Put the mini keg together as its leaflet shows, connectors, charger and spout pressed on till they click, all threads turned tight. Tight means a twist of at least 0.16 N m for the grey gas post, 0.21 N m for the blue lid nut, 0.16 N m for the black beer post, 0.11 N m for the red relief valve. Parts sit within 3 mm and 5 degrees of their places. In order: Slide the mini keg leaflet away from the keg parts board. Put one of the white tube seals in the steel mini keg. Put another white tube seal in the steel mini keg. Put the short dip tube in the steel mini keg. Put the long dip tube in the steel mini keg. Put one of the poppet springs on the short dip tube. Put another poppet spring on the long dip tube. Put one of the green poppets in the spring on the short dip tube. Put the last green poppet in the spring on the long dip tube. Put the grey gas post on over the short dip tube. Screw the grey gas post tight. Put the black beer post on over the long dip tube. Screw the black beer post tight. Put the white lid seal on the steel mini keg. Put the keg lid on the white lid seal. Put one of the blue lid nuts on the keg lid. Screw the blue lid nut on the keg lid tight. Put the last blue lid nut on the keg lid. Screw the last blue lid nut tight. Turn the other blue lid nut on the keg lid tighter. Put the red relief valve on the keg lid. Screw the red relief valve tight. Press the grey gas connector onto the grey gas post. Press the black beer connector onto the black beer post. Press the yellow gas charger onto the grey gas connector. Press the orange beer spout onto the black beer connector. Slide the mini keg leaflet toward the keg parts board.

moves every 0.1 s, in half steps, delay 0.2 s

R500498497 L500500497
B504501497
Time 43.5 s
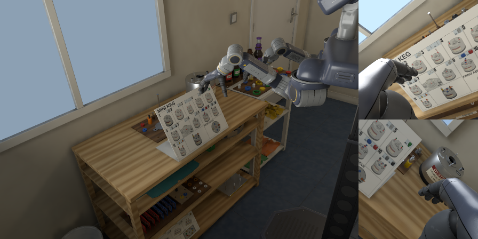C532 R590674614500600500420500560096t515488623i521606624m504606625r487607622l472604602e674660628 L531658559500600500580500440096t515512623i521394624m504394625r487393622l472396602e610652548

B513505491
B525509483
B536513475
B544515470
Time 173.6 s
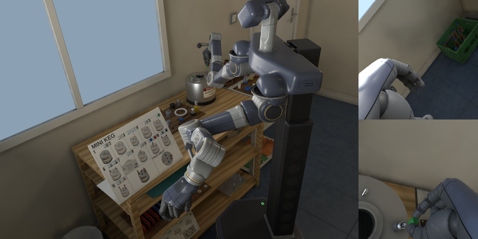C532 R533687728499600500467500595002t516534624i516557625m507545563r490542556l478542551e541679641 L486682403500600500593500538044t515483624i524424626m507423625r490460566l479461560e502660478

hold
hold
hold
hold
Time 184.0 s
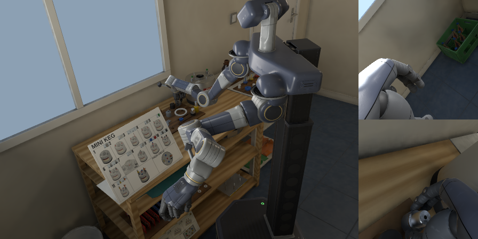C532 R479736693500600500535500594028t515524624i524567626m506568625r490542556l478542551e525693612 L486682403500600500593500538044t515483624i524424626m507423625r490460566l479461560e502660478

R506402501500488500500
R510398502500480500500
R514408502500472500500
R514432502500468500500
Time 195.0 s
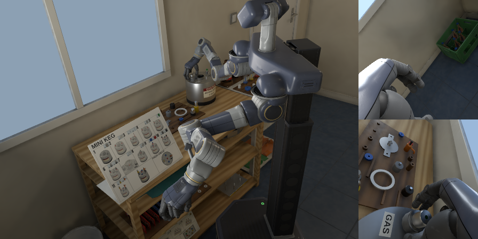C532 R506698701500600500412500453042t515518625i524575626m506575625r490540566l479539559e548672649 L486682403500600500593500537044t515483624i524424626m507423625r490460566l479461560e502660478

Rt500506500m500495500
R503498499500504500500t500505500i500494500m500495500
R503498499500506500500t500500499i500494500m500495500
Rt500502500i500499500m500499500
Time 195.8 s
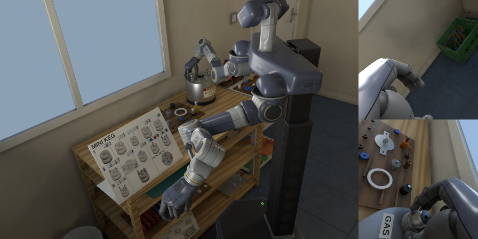C532 R505699701500600500408500460030t515524625i524568626m506569625r490540565l478539558e548674647 L486682403500600500593500538044t515483624i524424626m507423625r490460566l479461560e502660478

R501498498500606500500t502519495i498490497m499491497r500500497l501501498
R501498498500610500500l500500498
R503498499500610500500r500500497l500500498
R503498499500610500500m500491497l500500498
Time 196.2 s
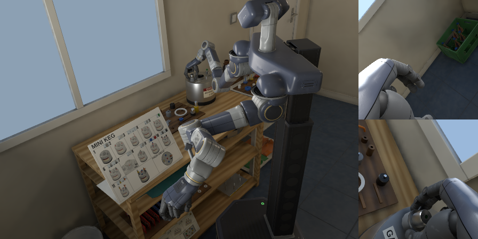C532 R505699701500600500405500532028t515525625i524567625m506569625r491540561l479540555e547689635 L486682403500600500593500538044t515483624i524424626m507423625r490460566l479461560e502660478

R503498499500610500500r499500497l500501498
R503498499500608500500
R503498499500608500500r500501498l500501498
R503498499500610500500
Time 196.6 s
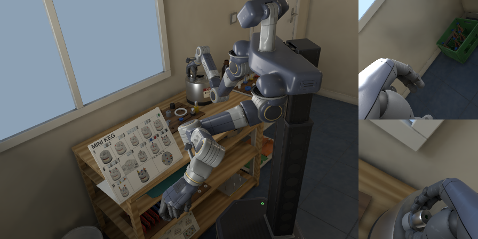C532 R505699701500600500469500595028t515525625i524568625m506569625r490540558l478541553e542696624 L486683403500600500593500538044t515483624i524424626m507423625r490460566l479461560e502660478

R504498500499610497500
R504498500499610497500r499501499l500501499
R505498498500612500500
R503498497500610500500e448434531
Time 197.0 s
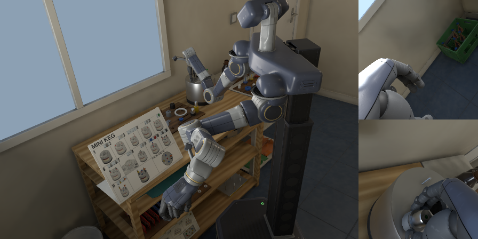C532 R505699701500600499540501592028t515525625i524568625m506569625r490541557l478541551e532691623 L486683403500600500593500538044t515483624i524424626m507423625r490460566l479461560e502660478

R503498497501610498500r500502499
R503496497501602498500
R503496497500564500500
hold
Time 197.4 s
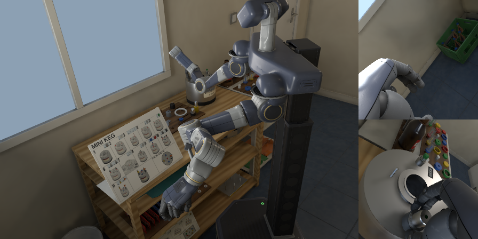C532 R505699701500600500594500534028t515525625i524568625m506569625r490543556l478542551e521674630 L486682403500600500593500537044t515483624i524424626m507423625r490460566l479461560e502660478

R504496495
hold
R503496497500500500500
hold
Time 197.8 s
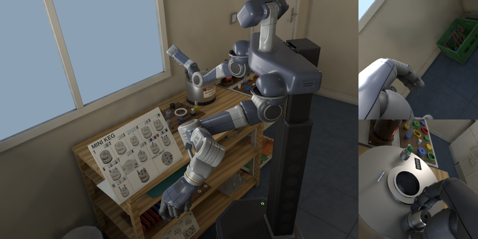C532 R505699701500600500597500525029t516525625i524568625m506568625r490543555l478542551e520672632 L486682403500600500593500538044t515483624i524424626m507423625r490460566l479461560e502660478

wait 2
R503496497500498500500t501516496i499492498m500492497
R503496497500494500500t500507499i500497499m500497499
R503498497499492502500t500499500i500501500m500501500
R503498497501484503500t500498500i500502500m500502500
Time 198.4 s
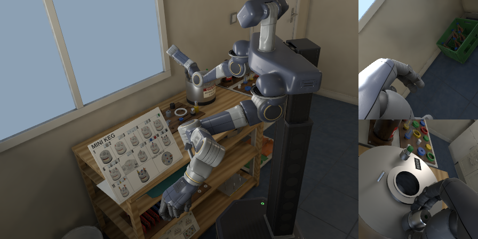C532 R505699701501600500597499525029t516525625i524568625m506568625r490543555l478542551e520672632 L486682403500600500593500538044t515483624i524424626m507423625r490460566l479461560e502660478

R503498497502448501500t499497500i500503500m500503500
R501498498500410500500t499497500i500504500m500504500
R501498498500392500500t499496500i500505500m500505500r500498504l500498503
R503498499500390500500m500503500r500499503l500499503
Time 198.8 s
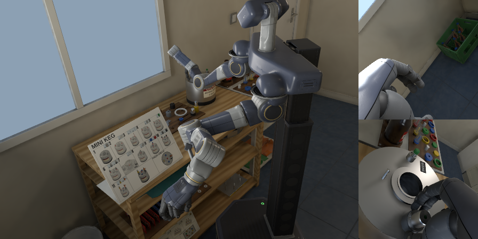C532 R505699701500600500580500560036t516521625i524571625m506572625r490543555l478542551e525682627 L486682403500600500593500538044t515483624i524424626m507423625r490460566l479461560e502660478

R503500497500390500500r500498507l501498506
R503498499500390500500t500500499r500499504l501500504
R503498499500390500500l500500503
R503498499502390501500r500500502l500500502e545514512
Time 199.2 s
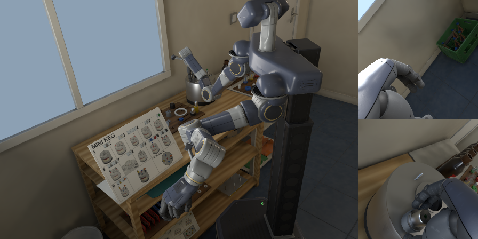C532 R505699701500600499509501600042t515518625i524575625m506575625r490541562l478540556e536694622 L486682403500600500593500538044t515483624i524424626m507423625r490460566l479461560e502660478

R503500499501390503500r500500502
R503500499499390502500r500500502
R502500501499390502500r500500502l500500501
R502498501499390502500
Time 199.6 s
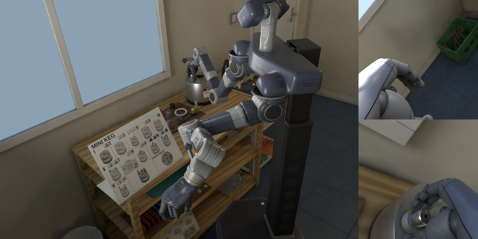C532 R505699701501600500433500574042t515518624i524575625m506575625r490541564l478540558e544695626 L486682403500600500593500538044t515483624i524424626m507423625r490460566l479461560e502660478

R503498499497390501500l501499501
R503498499498390499500
R503498499500390500500
R503496499499398502500
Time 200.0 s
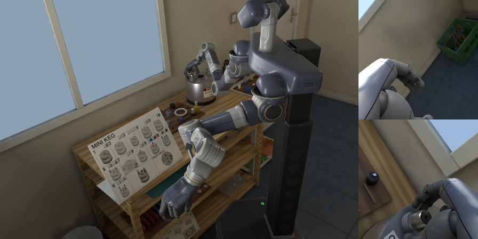C532 R505699701501600500401501511042t515518624i524575625m506575625r490541565l479539559e548684640 L486682403500600500593500538044t515483624i524424626m507423625r490460566l479461560e502660478

R503496497499436502500
R503496497499476502500
hold
hold
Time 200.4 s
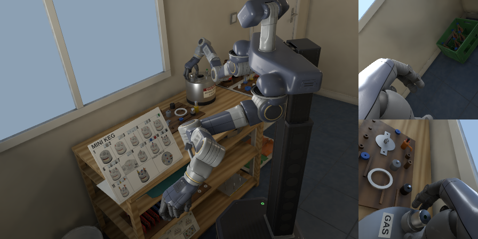C532 R505699701500600500412500453042t515518624i524575625m506575625r490541566l479539559e548671649 L486682403500600500593500537044t515483624i524424626m507423625r490460566l479461560e502660478

R503498499500504500500t500502500i500496500m500496500
Rt500504500i500495500m500495500
R501498498500504500500i500495500m500495500
R501498498502506501500t499504500i500495500m500495500
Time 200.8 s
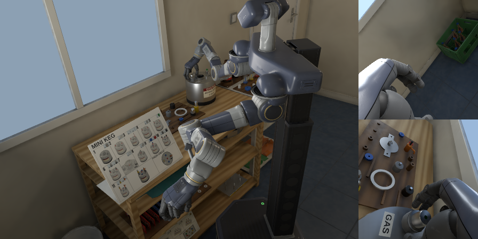C532 R506699701500600500412500453039t515519624i524573625m506573625r490541566l479539559e548671649 L486682403500600500593500538044t515483624i524424626m507423625r490460566l479461560e502660478

R502498496502506501500i500495500m500495500
R503498497500504500500t500503500i499499500m500498500
R503498499500504500500t501505499i499497499m500497499
R503498499500512500500t502512498i499495499m500495498r500500497l500500498
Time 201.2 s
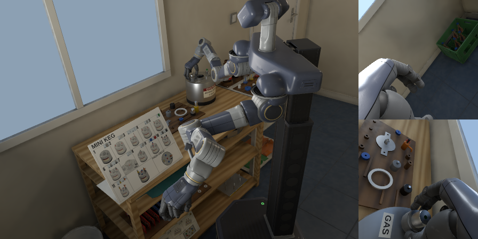C532 R505698701500600500410500457031t515522624i524568626m506568626r490541566l479539559e548673648 L486682403500600500593500538044t515483624i524424626m507423625r490460566l479461560e502660478

R503500499500548500500t502517496i499491497m500492496
R503498499500588500500r500500497l501500497
R503498497500606500500t502517496i499490498m499491497r500500497
R503498497500610500500l501501497
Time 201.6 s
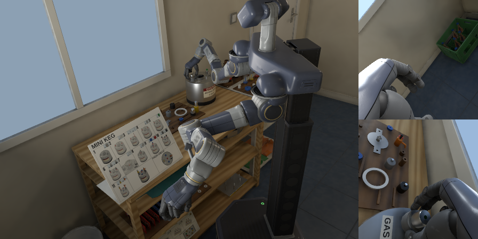C532 R505699701500600500402500481029t515524624i524568625m506568625r490541563l479539558e548682642 L486682403500600500593500538044t515483624i524424626m507423625r490460566l479461560e502660478

R503498497500610500500t502516496r500500497
R503498499500610500500l500500498
R503498499500610500500i498490497m500490497r500501497l500500498
R501498498500610500500
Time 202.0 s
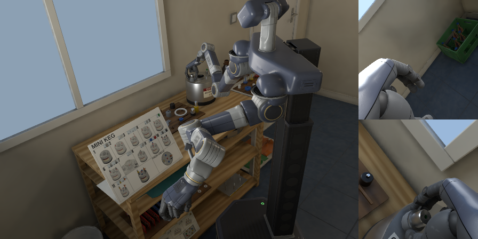C532 R505699701500600500426500567028t515525624i525568626m506568625r490540560l479540554e545694628 L486682403500600500593500538044t515483624i524424626m507423625r490460566l479461560e502660478

R503498499500610500500
R503498497498608499500m500491497r499501498l500501498
R502498496498610499500
R501498498499610497500
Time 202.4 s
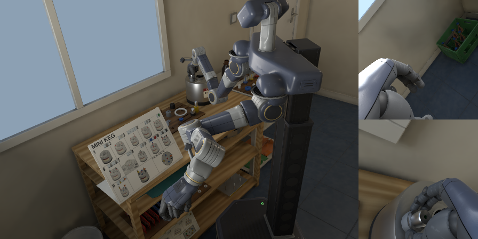C532 R505699701499600500489500599028t515524624i524568625m506567625r490541558l479540553e538695622 L486682403500600500593500538044t515483624i524424626m507423625r490460566l479461560e502660478

R503498497499610497500
R503498497500610500500e447434533
R501498498500610500500
R502498496500602500500
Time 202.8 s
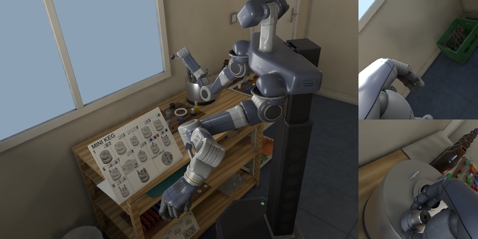C532 R505699701499600500566500575028t516524624i524568625m506567625r490542556l478541551e526684626 L486683403500600500593500537044t515483624i524424626m507423625r490460566l479461560e502660478

R502496496501564498500
hold
hold
R502496496499500502500
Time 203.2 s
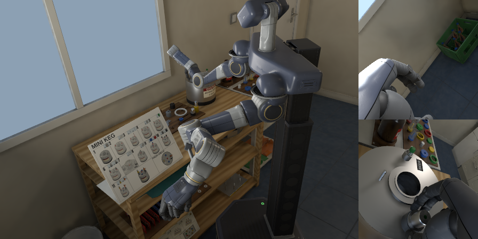C532 R505699701501600500597499525028t515524624i524567625m506567625r490542556l478541551e520672632 L486682403500600500593500537044t515483624i524424626m507423625r490460566l479461560e502660478

hold
Rt501513497i499493498m500494498r500501500l500501500
R502496496500498500500t500504499i500498499m500498499
R502496496500494500500t500499500i500501500m500501500r500499500l500499500
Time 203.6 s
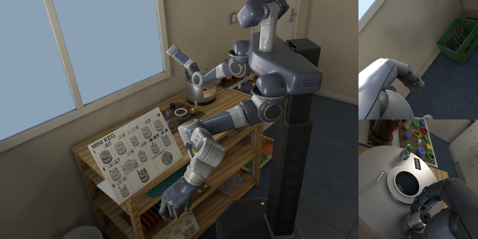C532 R505699701500600500597500525029t516524624i524568625m506567625r490542556l478541551e520671632 L486682403500600500593500538044t515483624i524424626m507423625r490460566l479461560e502660478

R501498498500492500500t500498500i500502500m500502500r500499500l500499500
R503498499502484501500t500497500i500503500m500503500
R503498499501450503500t500496500i500504500m500504500
R503500499499412502500t499496500i499505500m500506500r500498502l501499504
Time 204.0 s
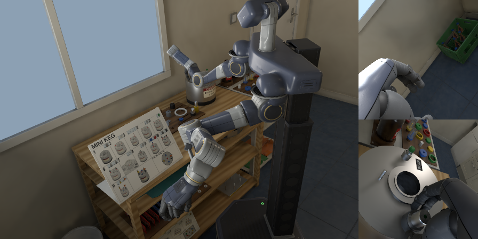C532 R505699701500600500593500536035t516521624i525571625m506570626r490541556l478541551e521674631 L486682403500600500593500538044t515483624i524424626m507423625r490460566l479461560e502660478

R503498497500392500500t499498500i499503500m500504500r500499506l501499503
R503498497501390498500l501499506
R503498499500390500500r500500503
R503498499500390500500r500500502l500500504
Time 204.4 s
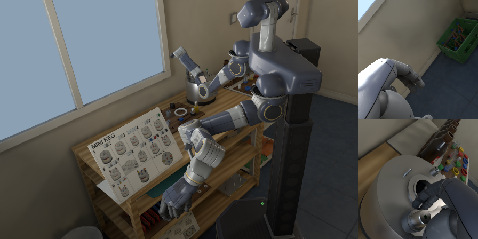C532 R505699701500600500539500592042t515519624i524575625m506575626r490540562l479539556e531689623 L486682403500600500593500538044t515483624i524424626m507423625r490460566l479461560e502660478

R503498499500390500500r500500502e551528499
R503500499500390500500r500500502
R503500499499390502500r500500502l501500501
R503498499499390502500r500500502
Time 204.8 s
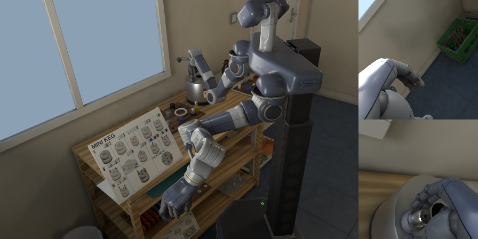C532 R505699701501600500468500595042t515519624i524575625m506575626r490540564l478539559e541696623 L486683403500600500593500538044t515483624i524424626m507423625r490460566l479461560e502660478

R502498501499390502500
R504498502499390502500
R504498500499390502500
R503498499499390502500
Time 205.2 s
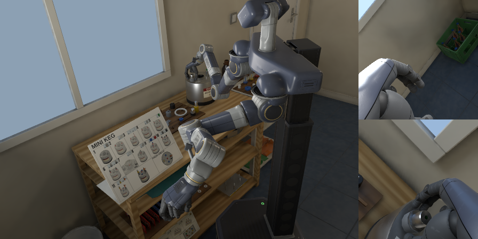C532 R505699701501600501408501540042t515519624i524575625m506575626r490540566l479539560e546690633 L486683403500600500593500538044t515483624i524424626m507423625r490460566l479461560e502660478

R503498499497392501500
R503496499497398501500
R503496497499434502500
hold
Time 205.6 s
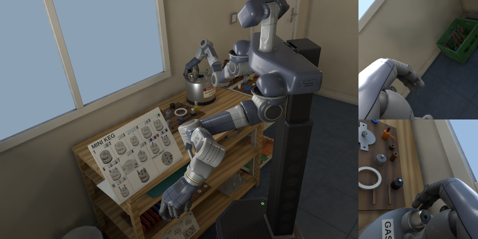C532 R505699701500600499410500456042t515519624i524575625m506575626r490540566l479539560e548674647 L486682403500600500593500538044t515483624i524424626m507423625r490460566l479461560e502660478

hold
hold
Rt500503500i500497500m500496500
R501498498500504500500t500504500i500495500m500494500
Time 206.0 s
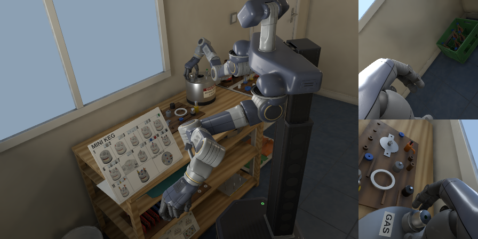C532 R506699701500600500412500452042t515519624i524575625m506575626r490540566l479539560e548671649 L486682403500600500593500537044t515483624i524424626m507423625r490460566l479461560e502660478

R501498498500506500500t500504500i500495500
Rt500504500i500495500m500494499
R503498499502504501500i500495500m500494499
R503498499500506500500t500499500i500495500m500499500
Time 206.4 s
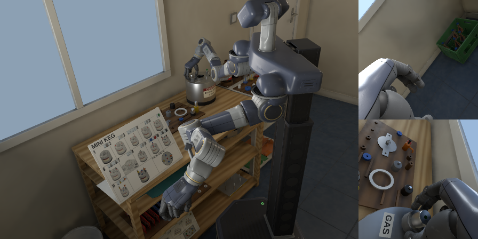C532 R505699701500600500411500455032t515523624i524569625m506569626r490540566l479539560e548672648 L486682403500600500593500538044t515483624i524424626m507423625r490460566l479461560e502660478

R503498499500506500500t500502499i500499499m500498499
R503498499500512500500t501510498i499497499m500495498r500500499l500500498
R503498499500548500500t501516497i499494498m500492497r500500497
R503498499501588498500l501500497
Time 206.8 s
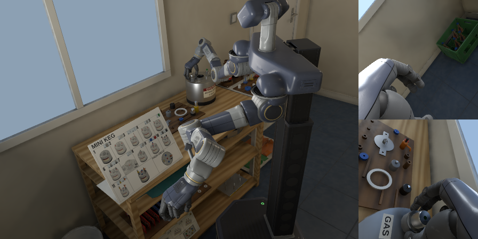C532 R505699701500600500406500465030t515524624i524568625m506568625r490540565l479539559e548674647 L486682403500600500593500538044t515483624i524424626m507423625r490460566l479461560e502660478

R503498497500606500500t501515497i499492498m500492497r500500497
R502498496500608500500t502515496i498491498m500491497r500500497l501501498
R501498498500610500500l500500498
R503498499500610500500r500500497l500500498
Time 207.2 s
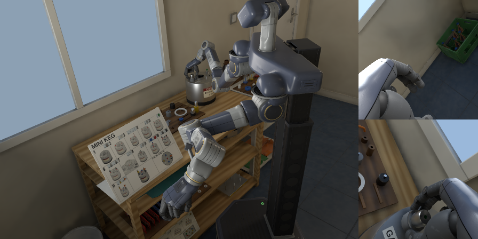C532 R505699701500600500405500532028t514525624i524567625m506568625r490540562l479540556e547689635 L486682403500600500593500538044t515483624i524424626m507423625r490460566l479461560e502660478

R503498497500610500500l500500498
R503498497501610498500r500501497l500501498
R501498498501608498500
R501498498500608500500l500501498
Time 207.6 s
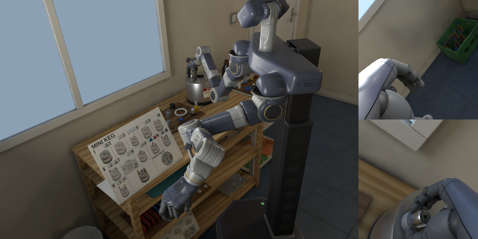C532 R505699701500600500469500595028t515525624i524568625m506568625r490540558l479540553e542696623 L486682403500600500593500538044t515483624i524424626m507423625r490460566l479461560e502660478

R503498499500610500500
R503498499498610499500r500501499
R501498498498610499500e446446526
R501498498501610498500
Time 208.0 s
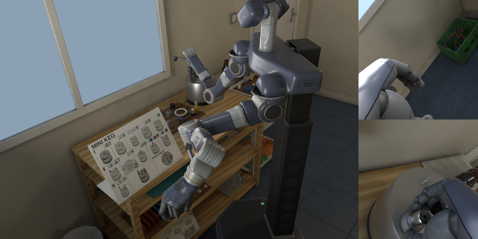C532 R505699701499600500549501587028t515525624i524568625m506568625r490541557l478541552e532691623 L486683403500600500593500538044t515483624i524424626m507423625r490460566l479461560e502660478

R503498499501610498500r499501499l500501499
R503496497500602500500
R502496496500564500500
hold
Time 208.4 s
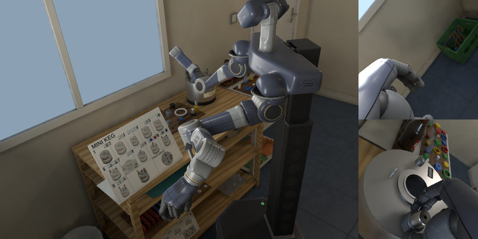C532 R505699701500600500594500534028t515524624i524567625m506568625r490542556l478542551e521675630 L486683403500600500593500537044t515483624i524424626m507423625r490460566l479461560e502660478

hold
hold
R502496496500498500500t501512497i499494498m500494498r500501500
R502496496500496500500t500504499i500498499m500498499
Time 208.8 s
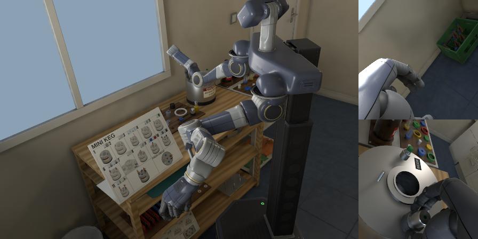C532 R505699701500600500597500525029t516524624i524567625m506568625r490542556l478542551e520672631 L486682403500600500593500538044t515483624i524424626m507423625r490460566l479461560e502660478

R502496496500494500500t500499500i500501500m500501500r500499500
R503496499500484500500t500498500i500502500m500502500r500499500
R503498499499448502500t499497500i500503500m500503500
R503498499499412502500t499496500i500504500m500504500
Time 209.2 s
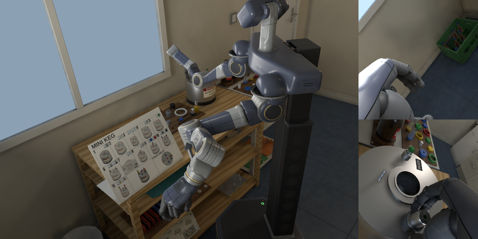C532 R505699701500600500595500532032t516523624i524569625m506570625r490542556l478542551e521673631 L486682403500600500593500538044t515483624i524424626m507423625r490460566l479461560e502660478

R503500497500394500500t499496500i500505500m500505500r500499502l500498504
R503498497500390500500t500498500m500503500r500499506l500499503
R503498499500390500500r500499505l501498506
R503498499502390501500l501500503e556542488
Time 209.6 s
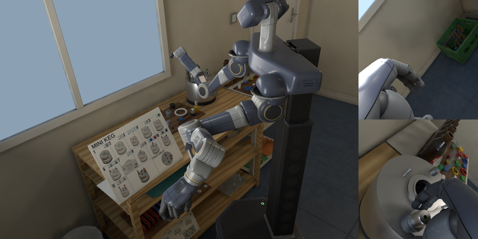C532 R505699701500600499539501592041t515519624i524575625m506575625r490541560l478541554e530689623 L486682403500600500593500538044t515483624i524424626m507423625r490460566l479461560e502660478

R503500499502390501500r500500502l500500503
R503500499500390500500r500500502l500500502
R503498499499390502500r500500502
R503498499499390502500r500500502
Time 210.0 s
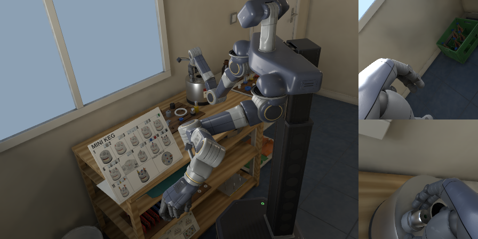C532 R505699701501600500468500595042t515519624i524575625m506575625r490540563l478540557e541696623 L486682403500600500593500538044t515483624i524424626m507423625r490460566l479461560e502660478

R502498501499390502500r500500502l501500501
R502498501499390502500r500500502
R503498499499390502500
R503498499497390501500l500499501
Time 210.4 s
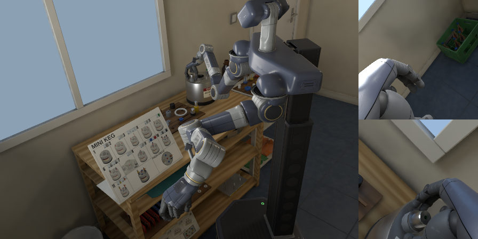C532 R505699701500600501409500540042t515519624i524575625m506575625r490540565l479540559e546691633 L486682403500600500593500538044t515483624i524424626m507423625r490460566l479461560e502660478

R503498499498392499500
R503498497500398500500
R503496497499434502500
R505496498499476502500
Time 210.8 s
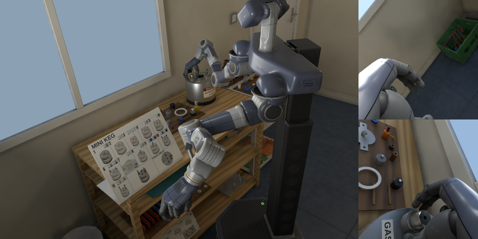C532 R505699701501600500410501456042t515519624i524575625m506575625r490540566l479539560e548674647 L486682403500600500593500538044t515483624i524424626m507423625r490460566l479461560e502660478

hold
hold
R501498498500502500500t500502501i500497500m500496500
R500498500500504500500t500504501i500495500m500495500
